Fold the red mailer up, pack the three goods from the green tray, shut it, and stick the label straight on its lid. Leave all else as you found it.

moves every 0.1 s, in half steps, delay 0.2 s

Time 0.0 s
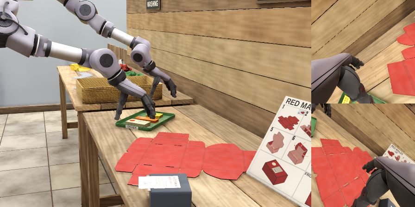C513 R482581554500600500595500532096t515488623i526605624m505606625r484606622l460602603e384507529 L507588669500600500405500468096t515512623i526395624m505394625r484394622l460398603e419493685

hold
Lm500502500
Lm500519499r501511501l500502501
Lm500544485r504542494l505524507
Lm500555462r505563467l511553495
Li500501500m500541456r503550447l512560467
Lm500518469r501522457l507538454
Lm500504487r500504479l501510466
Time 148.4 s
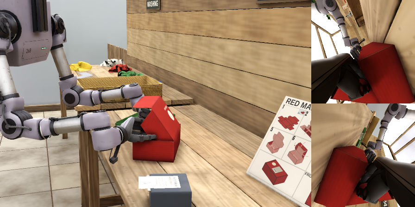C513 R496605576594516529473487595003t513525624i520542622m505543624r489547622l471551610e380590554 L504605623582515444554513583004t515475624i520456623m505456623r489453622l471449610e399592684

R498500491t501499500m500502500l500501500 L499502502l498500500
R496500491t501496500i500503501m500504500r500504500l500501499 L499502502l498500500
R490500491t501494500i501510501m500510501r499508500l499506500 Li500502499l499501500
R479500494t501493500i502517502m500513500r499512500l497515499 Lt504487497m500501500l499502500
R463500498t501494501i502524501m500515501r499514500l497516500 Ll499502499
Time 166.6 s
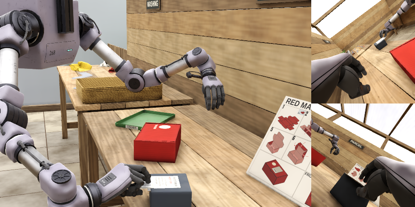C513 R492610480573550547542413528020t515529625i522565625m505564626r489540566l473537559e396570494 L555587614503595469491531595027t515474624i522433626m505432625r487432622l467431609e477568662

Rt500505500i500495500m500494500
Rt500505500i500495500m500494500
Rt500505500i499494500m500494500
Rt500505500i499494500m500499499
Rt500506500i499495500m500499499
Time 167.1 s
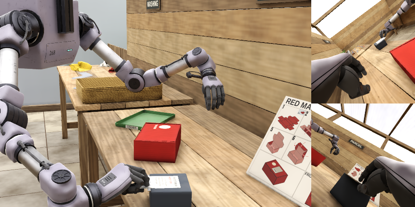C513 R492610480573550547542413528004t515537625i521557626m505555626r489540566l473537559e396570494 L555587614503595469491531595027t515474624i522433626m505432625r487432622l467431609e477568662

Rt500506498i500497499m500495498
Rt501511495i500495497m500491496r500500497l500500498
Rt502515494i499493496m500488495
Ri499492496m500490495r500500497l500500497
Rt501512496r500500497
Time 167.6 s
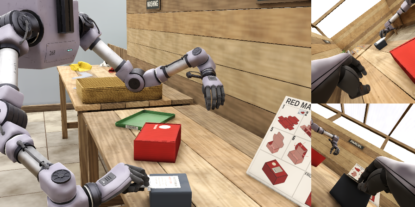C513 R492610480573550547541413527000t515540624i521554626m505555626r489540564l473537558e396570494 L555587614503595469491531595027t515474624i522433626m505432625r487432622l467431609e477568662

Rl500500498
Rt501511496r500500497l500500498
Rr500500497l500500498
hold
R498502499r500501497l500501498
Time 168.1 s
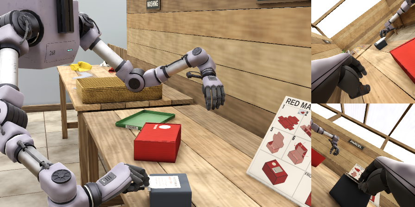C513 R492610480573549547541413527000t515541624i521554625m505554626r489540560l473537555e396570494 L555587614503595469491531595027t515474624i522433626m505432625r487432622l467431609e477568662

R498496499
R496490499
R492482498r500501499l500501499
R490474497
R488466497
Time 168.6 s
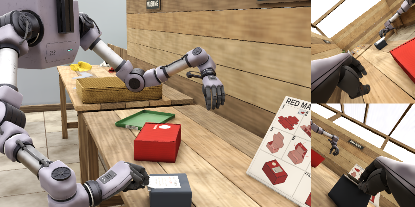C513 R492608480573550547541413527000t515541624i521554625m505552625r488541557l473538553e395570494 L556587614503595469491531595027t515474624i522433626m505432625r487432622l467431609e477568662

R492458498t502511496r500501500l500501499
R495450496
R494444498m500494498l500501499
R496442499
R501444504
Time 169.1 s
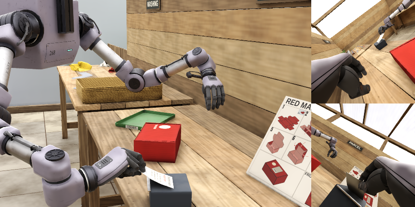C513 R490597479572550547542414528000t515542624i521553625m505551625r488543556l472540551e386568491 L555587614503595469491531595027t515474624i522433626m505432625r487432622l467431609e477568662

R510450517501498498500
R522460541502496499500
R536472564502494499500
R554484591502492499500
R563492609501492496500
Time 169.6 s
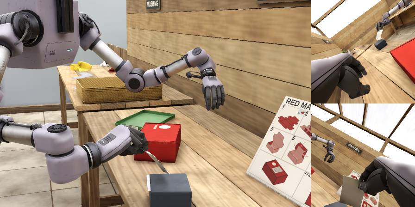C513 R492584485572550549541413528000t515541624i521553625m505551626r488543556l472540551e380564487 L555587614503595469491531595027t515474624i522433626m505432625r487432622l467431609e477568662

R566496616501492496500
R567498618502492499500
R569496619502492499500
R568496616501492498500
R567496620501492498500
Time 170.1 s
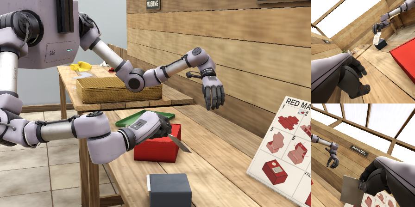C513 R510582515568547556537412529000t515541624i521553625m505551626r488543556l472540551e392578503 L555587614503595469491531595027t515474624i522433626m505432625r487432622l467431609e477568662

R567498620502492499500
R567500618502492499500
R568498616501492498500
R569496619501492496500
R566496614501492498500
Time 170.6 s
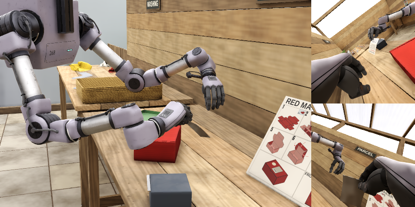C513 R528582548565545562533411530000t515541624i521553625m505551626r488543556l472540551e412586529 L555587614503595469491531595027t515474624i522433626m505432625r487432622l467431609e477568662

R562498608501492498500 L500500500
R555498596501492498500
R539500571
R525500544500498500500
R511500522
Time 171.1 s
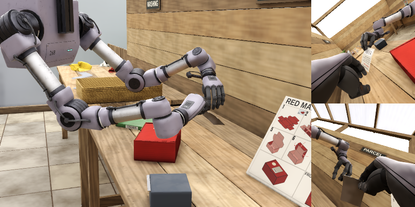C513 R545581577561542567528409532000t515541624i521553625m505551626r488543556l472540551e431580551 L555587615503595469491531595027t515474624i522433626m505432625r487432622l467431609e477568662

hold
R501500498
hold
B499501500
R500500500 B495504495
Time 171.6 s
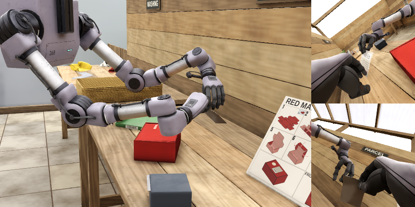C513 R547581581561543567528409532000t515541624i521553625m505551626r488543556l472540551e434578554 L555587614503595469491531595027t515474624i522433626m505432625r487432622l467431609e477568662

B488511487
B479519478
B471526471
B464533463
B459538457
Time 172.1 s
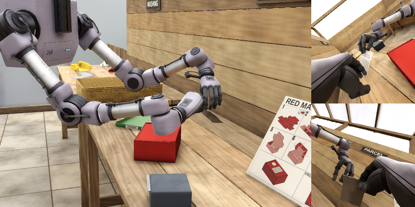C513 R541580581564543564530410531000t515541624i521553625m505551626r488543556l472540551e429578558 L551587614502595469495531595027t515474624i522433626m505432625r487432622l467431609e476568665

B456542453
B453544451
B453545450
B454544450
B456542452
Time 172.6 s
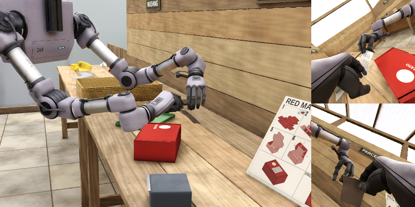C513 R522581584573543554534410526000t515541624i521553625m505551626r488543556l472540551e406578579 L536587615497595469510531595027t515474624i522433626m505432625r487432622l467431609e470568677

B459538457
B465533463
B471527470
B479519478
B488510488
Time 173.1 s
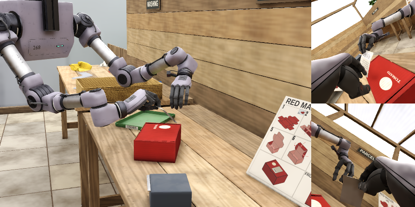C513 R499581591581543540538410519000t515541624i521553625m505551626r488543556l472540551e386578605 L519588619491595471527531591027t515474624i522433626m505432625r487432622l467431609e465568690

hold
hold
hold
hold
hold
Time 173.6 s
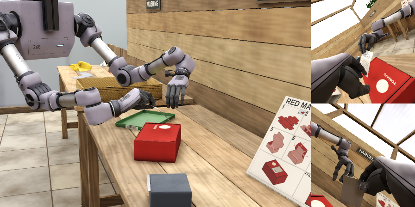C513 R496581592583543537539409518000t515541624i521553625m505551626r488543556l472540551e381578612 L517587619491595470530531590027t515474624i522433626m505432625r487432622l467431609e465568694

hold
hold
R500512500500504500500 L501506490
R499526502500508500500 L499514481
R498536501 L497518472
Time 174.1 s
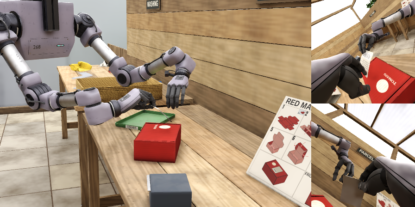C513 R496581592583543537539409518000t515541624i521553625m505551626r488543556l472540551e381578612 L517588619491595471530531590027t515474624i522433626m505432625r487432622l467431609e465568694

R496544501500504500500 L496520468
R495544496 L498516468502500499500
R491540495 L497510474504500499500
R487534494 L498508479504500499500
R487534494 L498508479502500499500
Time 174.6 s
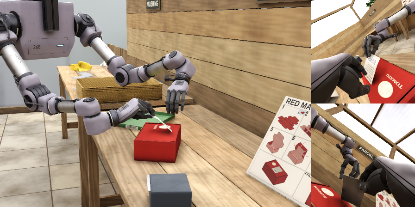C513 R495591592584542533539409516000t515541624i521553625m505551626r488543556l472540551e380579613 L516592612491595472530530591027t515474624i522433626m505432625r487432622l467431609e463567688

R486534496 L495508480502500499500
R487532494 L497508481505500497500
R489528495 L498508483
R493518496 L499504487
R496508499
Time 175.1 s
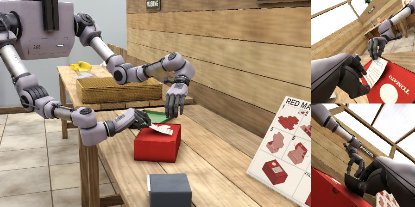C513 R491601591584543533539409516000t515541624i521553625m505551626r488543556l472540551e378579610 L516594606492597475530526592027t515474624i522433626m505432625r487432622l467431609e462564682

hold
Rt500511496m500494497
hold
hold
hold
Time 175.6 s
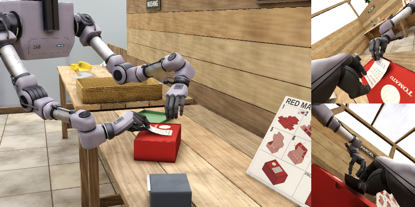C513 R491602590584543533539409516000t515541624i521553625m505551626r488543556l472540551e377579609 L516595605492597475530526592027t515474624i522433626m505432625r487432622l467431609e462564680

R499500502500504500500
R499500502500506500500
R497500503500508500500
R498498501501508498500
hold
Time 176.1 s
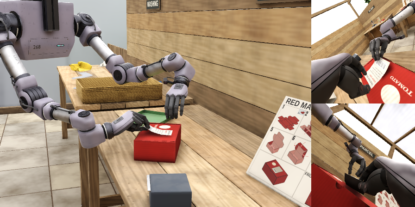C513 R490602590585543531540410515000t515541624i521553625m505551626r488543556l472540551e376580610 L516595605492597475530526592027t515474624i522433626m505432625r487432622l467431609e462564680

hold
hold
hold
L493508488507500498500
L488516474514500495500
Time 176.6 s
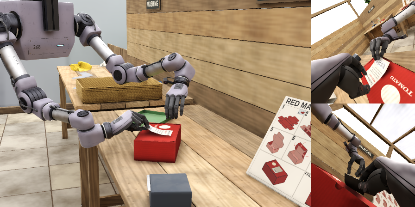C513 R490602590586542529540409513000t515541624i521553625m505551626r488543556l472540551e375582612 L516595605492597475530526592027t515474624i522433626m505432625r487432622l467431609e462564680

L483524458518500495500
L482528452521500493500
L482530453521500493500
L485528463519500493500
L489526478512500495500
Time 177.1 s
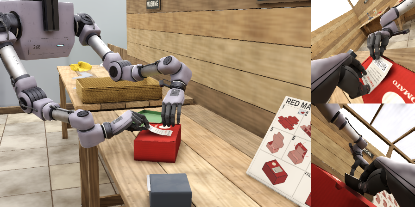C513 R490602590586542529540409513000t515541624i521553625m505551626r488543556l472540551e375582612 L512601596496599489531511594027t515474624i522433626m505432625r487432622l467431609e459559670

L496524491
L500520500
L500514500
hold
L498514501
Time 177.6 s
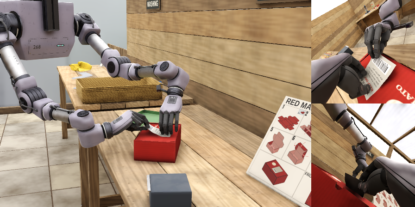C513 R490602590586542529540409513000t515541624i521553625m505551626r488543556l472540551e375582612 L511606593499600497531504595026t516473624i522433626m505432625r487432622l467431609e458553664

hold
Lt498500501
Rt501508497i500495498m500496497 Lt497500501
Rt500503499i500498499m500498499
Rt500499500i500501500m500501500 Lt496500500
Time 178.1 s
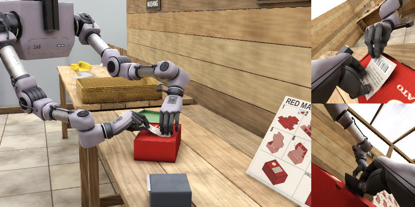C513 R490602590586542529540409513000t515541624i521553625m505551626r488543556l472540551e375582612 L511606592499600497531503595027t517474624i522433626m505432625r487432622l467431609e458553664

hold
Rt500499500i500501500m500501500 Lt496500500
Rt500499500i500501500m500501500
Rt500497500i500503500m500503500 L497514503t496500500
Rt500492500i501507500m500508500r500499503l500499502
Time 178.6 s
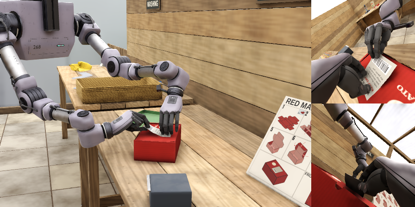C513 R490602590586542529540409513000t515540624i521554625m505552626r488543556l472540551e375582612 L511606592499600497531503595027t516474625i522433626m505432625r487432622l467431609e458553663

Rt500488500i501508501m500510500r500498506l501498505 Lt496500500
Rt500489500r500497507l501498506 Lt496500500
Rt501492500r500499505l500499505
Rt501495500r500500504l500500504
Rt501498500 Lt496501500
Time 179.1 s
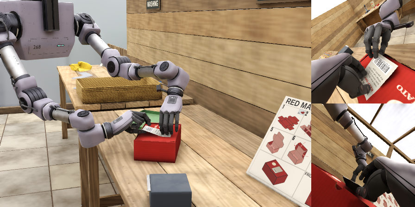C513 R490602590586542529540409513019t515529624i522563625m505562625r489540562l473538555e375582612 L511606593499600497531503595026t515473624i522433626m505432625r487432622l467431609e458553664

Rr500500502
Rt500502500
Rt500503500 Lt496501500
Rt500504500
Lt496501500
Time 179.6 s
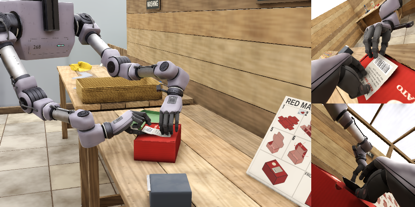C513 R490602590586542529540409513023t515525624i522563626m505563626r489540566l473538559e375582612 L511606592499600497531503595026t515473624i522433626m505432625r487432622l467431609e458553664

Rt500503500
R498502499
hold
Rt499502501 Lt496502501
hold
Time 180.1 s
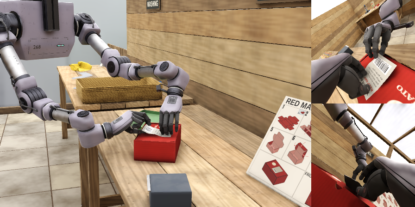C513 R490602590586542529540409513019t515529624i522563626m505563626r489540566l473538559e375582612 L511606592499600497531503595026t515473624i522433626m505432625r487432622l467431609e458553664

Rt499501500
hold
R496500501
R488498497499500502500t500499500 Lt497502500
R477496494499500504500
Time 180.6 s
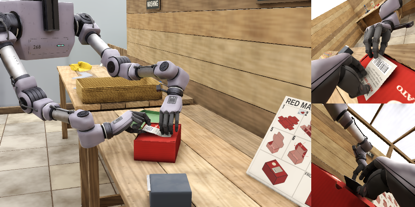C513 R490602590586542529540409513018t514531625i522563626m505563626r489540566l473538559e375582612 L511606592499600497531503595026t514473625i522433626m505432625r487432622l467431609e458553664

R464494488499500504500
R454492485498500506500t501500499 Lt498505501
R449488482498500506500
R448484477498500506500t501501499 L496510505t499507502
R457482476498500506500 L496496505
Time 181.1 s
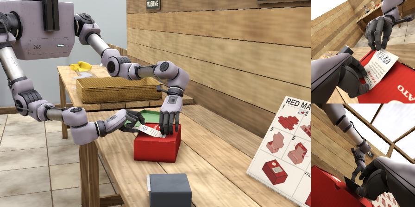C513 R483600588585545528543411514019t515529625i522563626m505563626r489540566l473538559e370585614 L511606592499600497531503595024t513471624i522433626m505432625r487432622l467431609e458553664

R468482475498500506500 L492486506t500507501
R474480474498500506500 L474486505t501503500
R473480472498500506500 L459498505t502498499
R471480471498500506500 L465518505
R474482474 L487526503t502497500
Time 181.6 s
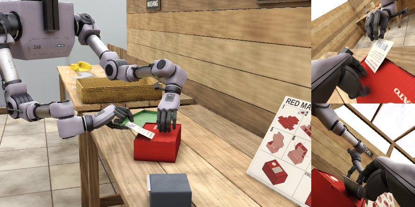C513 R473595581582550528547413516018t515530624i522563626m505563626r489540566l473538559e361588613 L507604593499600496531504595030t513477625i522433626m505432625r487432622l467431609e455557665

R484486481498500501500 L500518500t501498500
R491492487t499500501 L500510500
R493498494499500502500 L496498501
L491486502t498498500
L474486505t499499500
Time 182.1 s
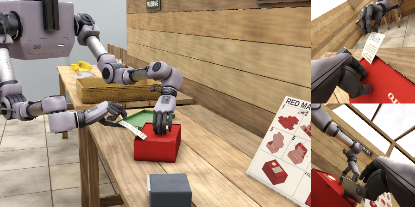C513 R468592576581553527550415517019t515530624i522563626m505563626r489540566l473538559e357588609 L504606594499600497531503595027t516475625i522433626m505432625r487432622l467431609e452561665

L459496507
L466518503
R498500501 L489526501
Rt500499499 L502516501
R502500501 L500508500t500501500
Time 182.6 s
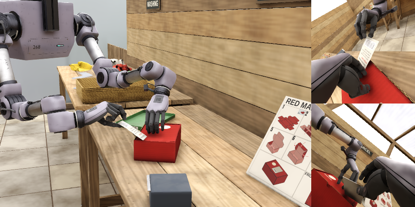C513 R467592576580553527550415517019t515530625i522563626m505563626r489540566l473538559e357588608 L497606595499600496531504595026t515473624i522433626m505432625r487432622l467431609e446567666

L498496501t498501500
L491486502t498502500
Rt501500500 L474486503t499501500
L459498505
L468516504
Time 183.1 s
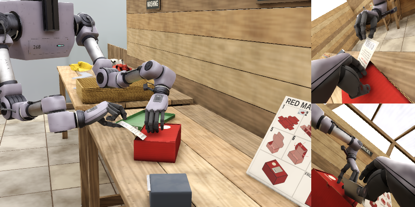C513 R468592576580553527550415517019t515529624i522563626m505563626r489540566l473538559e357588608 L496605595499600496531504595027t515474624i522433626m505432625r487432622l467431609e445567666

Rt500501500 L489526501
L502516501
L502508501
L498494501
Rt500500501 L499484502
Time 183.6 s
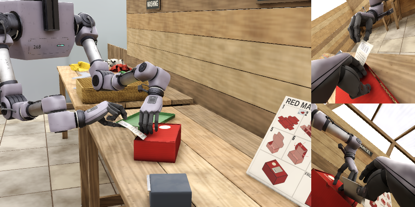C513 R468592576580553527550415517019t515530624i522563626m505563626r489540566l473538559e357588608 L491607595499600497531504595026t517474624i522433626m505432625r487432622l467431609e439571667

L502484501t499500500
hold
hold
Rt500503500i500499500m500499500 L500498500t501500500
Rt500506500i500495500m500496500 L506490508
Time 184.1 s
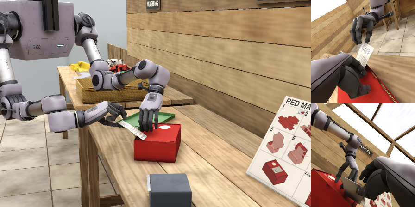C513 R468592576580553527550415517019t515529625i522563626m505563626r489540566l473538559e357588608 L491604596499600496531504595027t514474624i522433626m505432625r487432622l467431609e440570667

Rt500507500i499494500m500495500 L514480518
Rt500507500i499494500m500494500 L524470534498500501500
Rt500506500i499494500m500494500 L536464543493500502500
Rt500506500i499494500m500494500 L549466547489500503500
Rt500505499i499494499m500494499 L558472547484500506500
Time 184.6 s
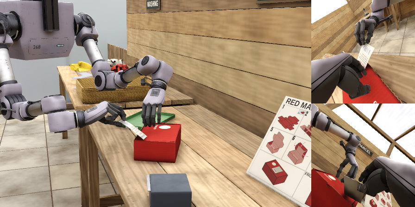C513 R468592576580553527550415517005t515537625i521557626m505557626r489540566l473538559e357588608 L495599601498600495531505595027t515474624i522433626m505432625r487432622l467431609e442571669

Rt500505498i500497499m500499499 L562474546479500507500
Rt501511496i500496498m500497498r500500498l500500498 L564474547479500507500
R500496500t502516494i500494497m500496497r500500497 L561476544479500507500
R500488500i499493497m500494497l500500497 L552480537481500507500
R502472501i499491497r500500497 L536486527488500505500
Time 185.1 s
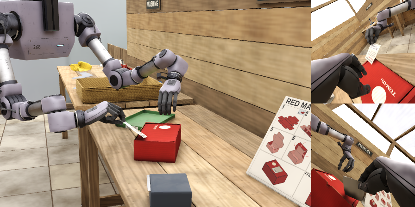C513 R468592576580553527550415517000t515541624i521554626m505554625r489540565l473538558e357588608 L511591613493597479531522593027t515474624i522433626m505432625r487432622l467431609e457570684

R505456504m500494497r500500497l500500498 L522492517493500502500
R518456509501500498500l500500498
R532466519502500494500r500500497l500500498 L502500501
R548478528502500492500l500501498
R559490535502500492500
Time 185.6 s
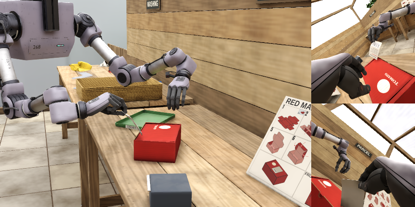C513 R471583577581552527549415517000t515542624i521553626m505553625r489540561l473538555e359588610 L518588617490595471530531590027t515474624i522433626m505432625r487432622l467431609e465567692

R564498538502500492500r500501498l500501498
R562504538504500493500
R561506535504500493500
R557506534502500494500r500501499l500501499
R545504527501500496500
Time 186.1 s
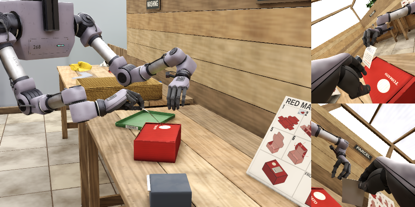C513 R487581587584545529543411514000t515542624i521553626m505553625r488541557l472539552e372584616 L518588617490595471530531590027t515474624i522433626m505432625r487432622l467431609e465567692

R531504517501500496500
R514502508
R503500503
hold
hold
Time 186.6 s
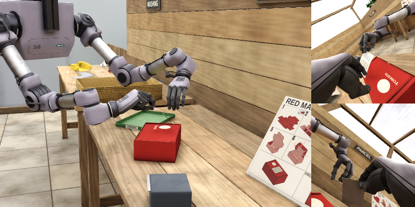C513 R496582592586542529540409513000t515542624i521553626m505553625r488542557l472540551e379580618 L518588617490595471530531590027t515474624i522433626m505432625r487432622l467431609e465567692

R502508501500494500500 L498504493
R500516500500488500500 L497508487
R497528497500490500500 L496512478
R497540497500494500500 L496514476
R494544498500496500500 L494514478502500499500
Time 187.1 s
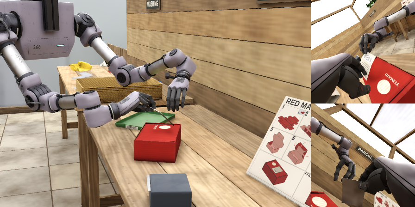C513 R496584592584542533539409516000t515542624i521553626m505553625r488542557l472540551e380579615 L517590616490595471530531590027t515474624i522433626m505432625r487432622l467431609e464567691

R490538497 L496510478
R487534494 L498510479504500499500
R487534494 L496508478504500499500
R487536494 L496508478
R487534494 L498508479503500497500
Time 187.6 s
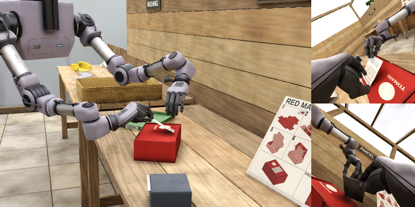C513 R493595592584542535539409517000t515542624i521553626m505553625r488542557l472540551e379579610 L516593609491596473530528591027t515474624i522433626m505432625r487432622l467431609e463566685

R489526495 L498508483
R491520495 L499504487502500499500
hold
hold
hold
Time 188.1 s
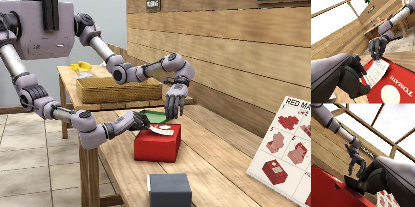C513 R490602590584542535539409516000t515542624i521553626m505553625r488542557l472540551e378578607 L516595605492597475531526592027t515474624i522433626m505432625r487432622l467431609e462564680

hold
hold
R502500501
hold
Ri499491496m500495498r500501499l500500499
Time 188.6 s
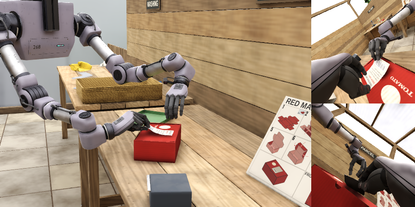C513 R490602590583542535539409517000t515542624i521553626m505553625r488542557l472540551e378578607 L515595605492597475531526592027t515474624i522433626m505432625r487432622l467431609e462563680

hold
hold
L494508486507500498500
L488518470514500495500
L483524456518500495500
